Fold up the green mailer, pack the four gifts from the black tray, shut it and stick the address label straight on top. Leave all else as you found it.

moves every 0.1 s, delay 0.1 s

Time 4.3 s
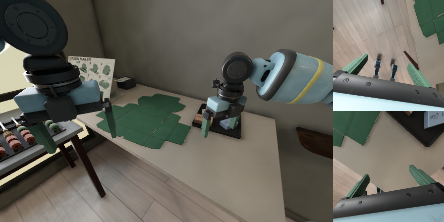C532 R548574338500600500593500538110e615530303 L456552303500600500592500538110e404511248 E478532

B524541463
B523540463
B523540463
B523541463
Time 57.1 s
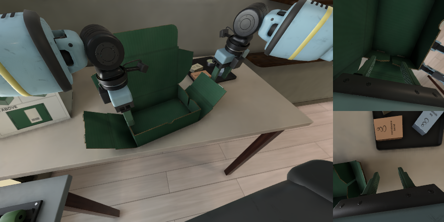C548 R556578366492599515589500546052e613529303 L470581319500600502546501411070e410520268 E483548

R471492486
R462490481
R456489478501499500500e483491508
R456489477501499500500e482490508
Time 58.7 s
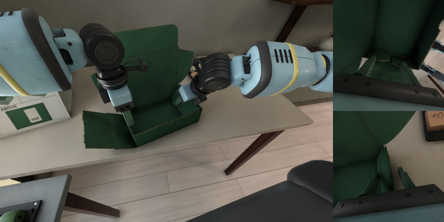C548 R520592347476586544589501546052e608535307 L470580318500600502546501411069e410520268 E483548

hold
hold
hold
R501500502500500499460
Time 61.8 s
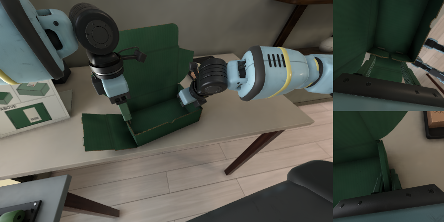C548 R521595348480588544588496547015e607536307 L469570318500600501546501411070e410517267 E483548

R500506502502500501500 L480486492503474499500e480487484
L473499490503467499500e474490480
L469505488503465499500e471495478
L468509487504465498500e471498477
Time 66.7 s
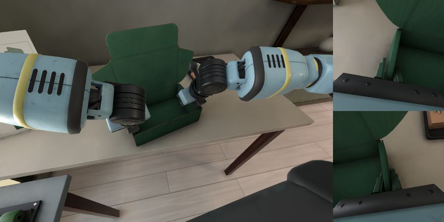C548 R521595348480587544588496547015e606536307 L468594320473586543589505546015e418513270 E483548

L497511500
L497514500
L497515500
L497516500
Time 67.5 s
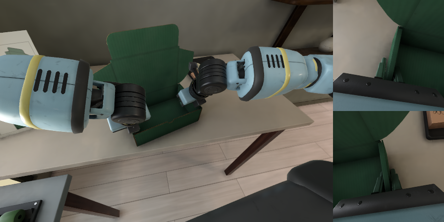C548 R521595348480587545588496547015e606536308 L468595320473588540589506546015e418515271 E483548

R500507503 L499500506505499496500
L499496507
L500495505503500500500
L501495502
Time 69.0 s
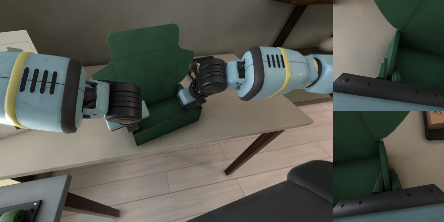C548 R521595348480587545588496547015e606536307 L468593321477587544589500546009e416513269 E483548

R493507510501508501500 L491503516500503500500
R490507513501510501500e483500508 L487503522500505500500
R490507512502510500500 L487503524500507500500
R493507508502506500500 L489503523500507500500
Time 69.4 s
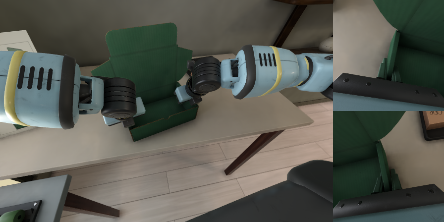C548 R519595351484587546592497539015e602536309 L465593327479587546591500541009e414515268 E483548

L491503519500505500500
L494503512500502500500
hold
hold
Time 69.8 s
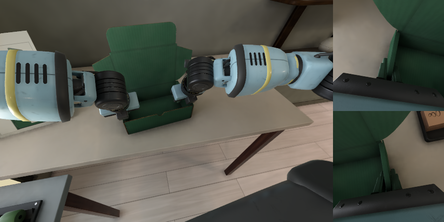C548 R517595353486587547594497534015e599536311 L461593334484587547595500532009e411517268 E483548

hold
B500499501
B501494504
B502488508
B503482512
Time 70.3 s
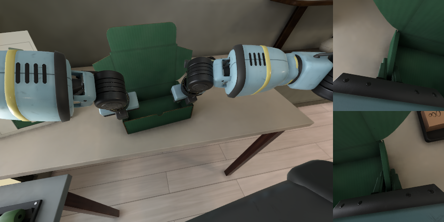C548 R517595353487587547594496533015e599536311 L461593334484587547595500531009e411517268 E483548

B504477516
B504472519
R502507502501500501500 B505469522
B506466524
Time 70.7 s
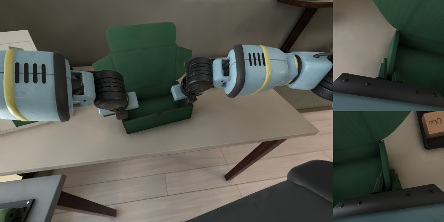C548 R517595353487587547594496533015e598536310 L461593334484587547595500531009e410517268 E483548

B506465525
B506465525
B506465524
B505467523
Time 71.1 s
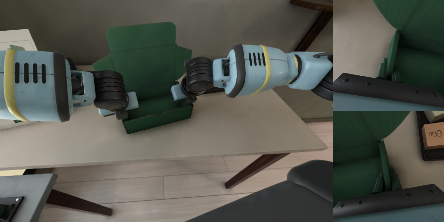C548 R517595353487587547594497533015e598536309 L461593334484587547595500531009e410517268 E483548

B505470521
B504475518
B503480514
B502485510
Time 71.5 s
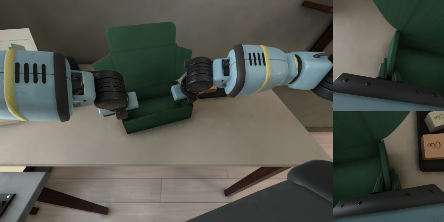C548 R517595353486587547594497533015e598536310 L461593334484587547595500531009e410517268 E483548

B502490507
R501507501
hold
hold
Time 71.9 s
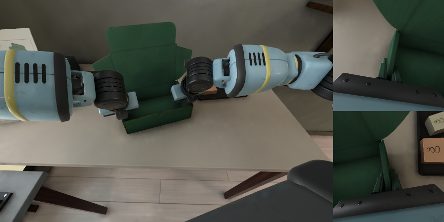C548 R517595353486587547594497533015e598536311 L461593334484587547595500531009e411517268 E483548

hold
hold
R501490497498500501519 L499504501499499503510
R502477493495500502500 L498507501498498505506
R504463488492500501500 L498510500499497504500
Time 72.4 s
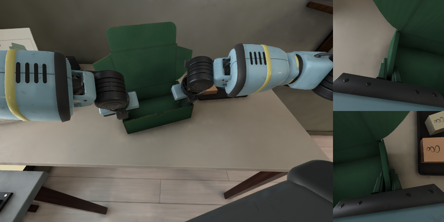C548 R518594352487588545594497533020e599535311 L461594334483587547595501531013e411517268 E483548

R508458484489501497530 L499510499
R518463493487505497500e504478496 L500513499
R529474507487511498500 L500516499
R539486520489516500500 L500516500500500501500
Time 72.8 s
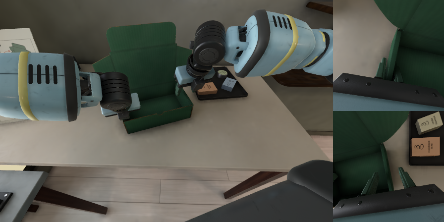C548 R522578348489594532595501530062e602527309 L461595334480587545594504533015e413518269 E483548

R543495527492519500500 L499514500501500501519
R545501529492520500500 L500505501502500500500
R545502530493520501500e510501495 L500494500503500498500
R545503529493520501500e507500497 L502480497501500497500
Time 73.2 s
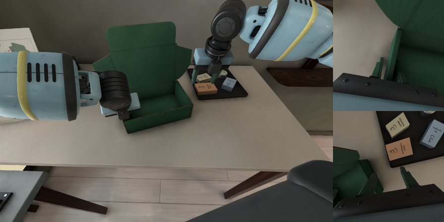C548 R540574357496598520600503504064e607527306 L461595334481588543594504533034e412518269 E483548

R545503528493520500500e503501499 L504468491496500496500
R544506527493520500500e499503501 L505460485490500496500
R543506528493520501500e495502504 L504455484488502495500
R542508528493519501500 L498465489492511496500
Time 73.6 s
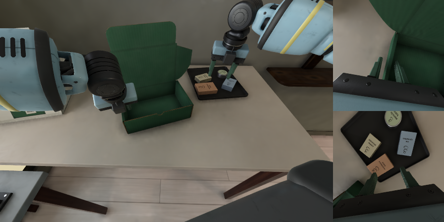C548 R559576370500600510596503474064e608528305 L462584330486592537594500533034e410512265 E483548

R540510526494518500500 L490479495498522497500e476497484
R528516519496514500500 L485486500503528497500e471502482
R517523511498508500500 L483490501505530497500e468508480
R507518505 L483492502505531497500
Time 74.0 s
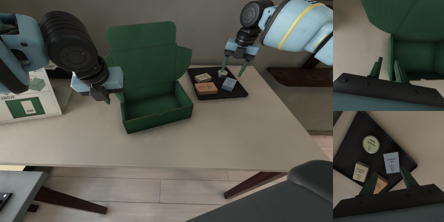C548 R575581380500600500586501450064e603530308 L459572327501594534600497507034e401510258 E483548

L483491502505531497500
L483492501505530497500
R500500500 L483491501505530498500
L483491501505531498500e484514487
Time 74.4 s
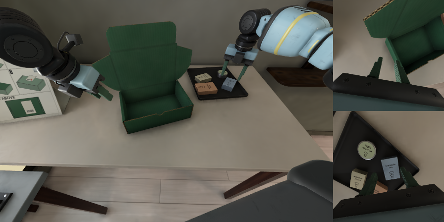C548 R577585381500600500585500447064e603532309 L452568328522591536592493462034e388517250 E483548

L483491500505531497500
L482491499505531497500
L482492499506531498500
L483492499505530498500
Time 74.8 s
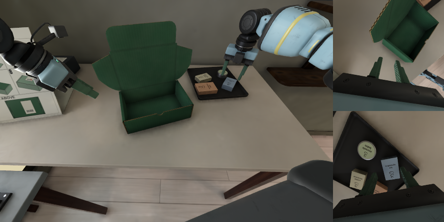C548 R577585381500600500585500448064e603532309 L445564328541587528565494424034e383523246 E483548

L486493499504527498500e501507502
L492496499503516498500
hold
hold
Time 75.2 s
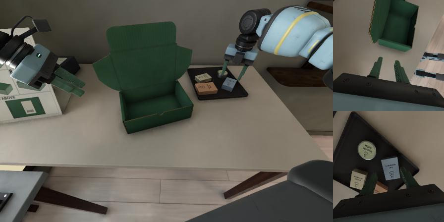C548 R577585381500600500585500448064e603532309 L439561327552584517534498406034e382527247 E483548

L500500500
R500502499500501500497
R502511496500502500496
R504521494500503500497
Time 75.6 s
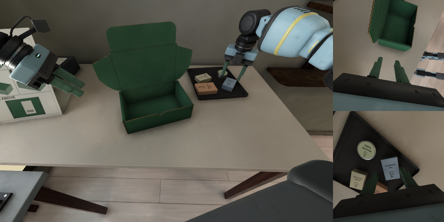C548 R577586381500600500585500447060e603532309 L439561327552584517534498406034e382527247 E483548

R504526496
R501524499500500500497 L500500500500501500500
R500515500
R500505500500500500497
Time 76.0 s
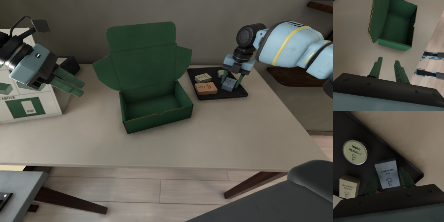C548 R578596379500600500584500445055e606536307 L438561327552584517533498406034e382527247 E483548

hold
R500499500500500500497
R500500500
R500500500500500500497
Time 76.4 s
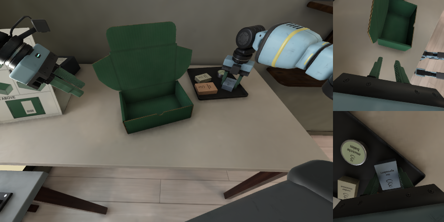C548 R578597379500600500584500445048e606537308 L438561327552584517533498406034e382527247 E483548

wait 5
R500499500
hold
hold
hold
R500485500
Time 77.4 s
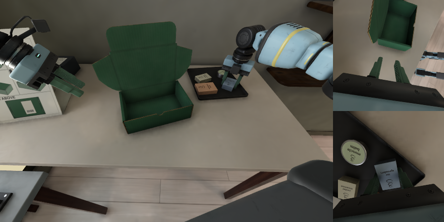C548 R578596379500600500584500445047e606537308 L438561327552584517533498406034e382527247 E483548

R499469500
R493458496500499500500
R484457491500496500500 L500500500
R470469484500492500500e500484498
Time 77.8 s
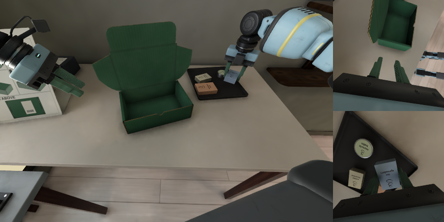C548 R576583378500600500584500446047e606533307 L438561327552584517533498406034e382527247 E483548

R458484477499488500500e498488499
R452493473499487500500
R450495473500487500500
R450497473500486500500
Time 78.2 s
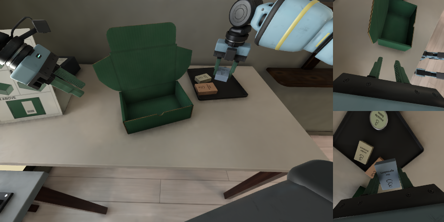C548 R558576369500600500592500461047e605528307 L438562327552584517533498406034e382528247 E483548

R450496474500486500500e484495507
R450497474499487500500e482493507
R450497474499487500500
R451499474500487500500
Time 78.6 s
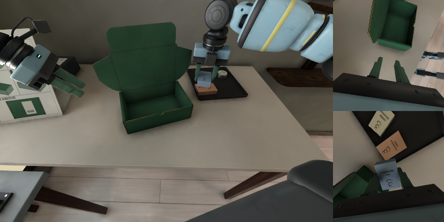C548 R537575357500600500598500481047e598526310 L438561327552584516533498406034e382527247 E483548

R451498475500487500500
R451500475500487500500e470496508
R450500475500487500500e466494507
R450500475500487500500
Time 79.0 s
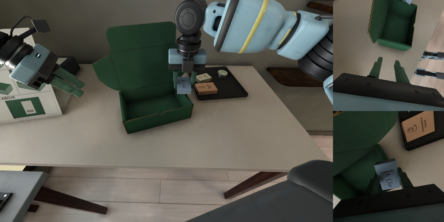C548 R515574346501600500600499501047e586525313 L439561327552584516533498406034e382527247 E483548

R450500475499487501500
R451501475499487501500
R451502475500487500500e459499501
R453506476500487500500e458500499
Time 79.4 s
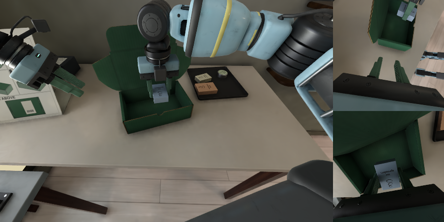C548 R494574335500600500598500520047e570524315 L439561327552584516533498406034e382527247 E483548

R457511479500488500500e462502497
R472524487500493501500
R488538494
R499541499500500500500
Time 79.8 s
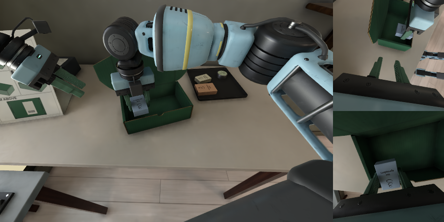C548 R479583328500600500594500534047e555527315 L438562328552584517533498406034e382528247 E483548

R500532501
R500524500
R501517500
R501510500
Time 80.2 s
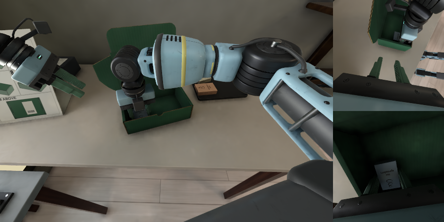C548 R478596328500600500594500534047e554535316 L438562327552584517533498406034e382528247 E483548

hold
R500500500
hold
R500499500500500500509
hold
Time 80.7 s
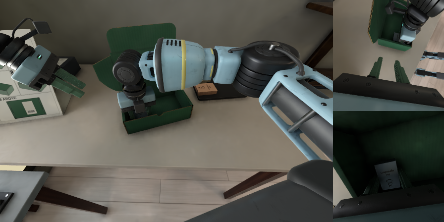C548 R479598328500600500594500533047e554536316 L438562327552584517533498406034e382528247 E483548

R500500500
hold
R500499500
R500491500
R500481500e500488500
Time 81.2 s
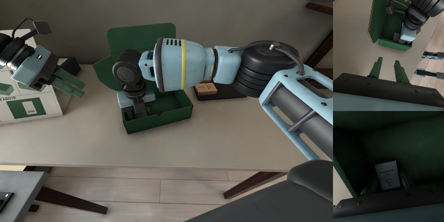C548 R479597328500600500594500533056e554536316 L438562327552584517533498406034e382528247 E483548

R500470500e501481499
R501462500e502478498
R506456503
R514459508501499500528
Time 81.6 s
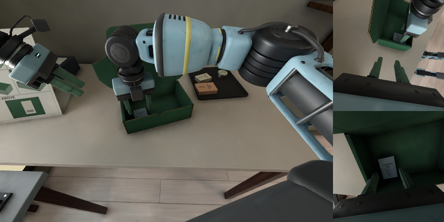C548 R479582328500600500594500534056e555528315 L439561327552584517533498406034e382527247 E483548

R528473517502499501500
R541491523503499501500
R548499527504499502500e546500501
R548500527504498502500e545500498
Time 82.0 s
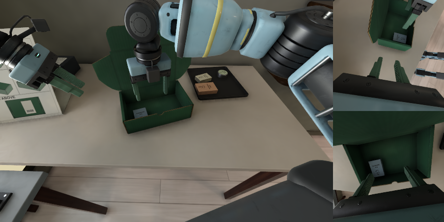C548 R493573335498600504594500535084e565523315 L439561327552584517533498406034e382527247 E483548

R547499527503498501500e542501496
R547499527503499501500e539503495
R547499528504499501500e538502492
R547500527504499501500
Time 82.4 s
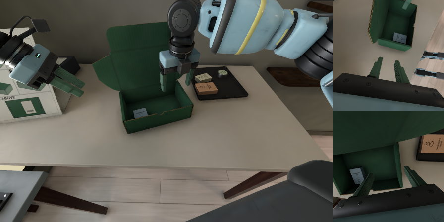C548 R513572347496600509593501537084e584524314 L439561327552584517533498406034e382527247 E483548

R547499528504499501500
R546500529504499501500
R543502533504499502500
R538504538504498502500e514505495
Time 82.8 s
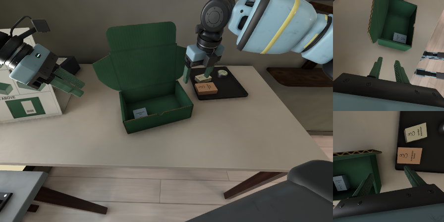C548 R533572360494599515592500539084e599526310 L439561327552584517533498406034e382527247 E483548

R530507543504498501500e502504500
R523509547504499501500e492504504
R517512549504499501500
R514513548504499501500
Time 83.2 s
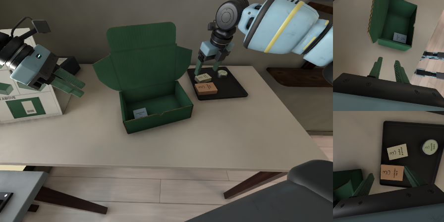C548 R545575376491598519591500541084e601529309 L438562327552584516533498406034e382528247 E483548

R509520537503499501500
R504523523
R501516510502500500500
R500506503
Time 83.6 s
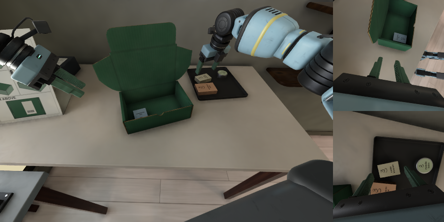C548 R550585392489597522591500542084e593534313 L438562327552584516533498406034e382528247 E483548

hold
R499500500
R499502500
R499511501
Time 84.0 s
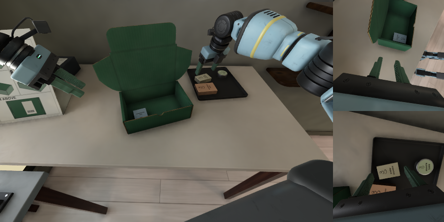C548 R550585393490597524591500542084e593535313 L438562327552584517533498406034e382528247 E483548

R499522501500500500497
R499526501500500500496
R499524500500500501497
R500514500
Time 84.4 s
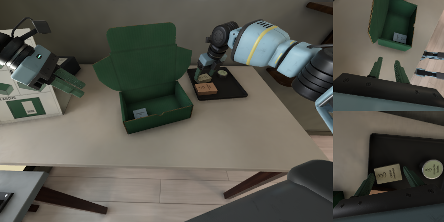C548 R549594393489597524591500542078e592539313 L438562327552584516533498406034e382528247 E483548

R500505500500500500497
R500500500
R500500500500500500497
hold
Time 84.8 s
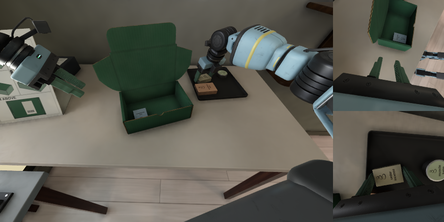C548 R549596393489597524591500542072e592541313 L438562327552584517533498406034e382528247 E483548

R500500500500500500497
hold
R500500500500500500497
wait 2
R500486500e500490501
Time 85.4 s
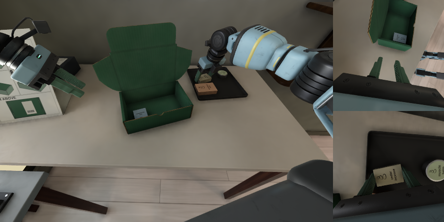C548 R549596393489597524591500542069e592540313 L438562327552584517533498406034e382528247 E483548

R500471498
R498458492
R496456484
R493466470500501499500
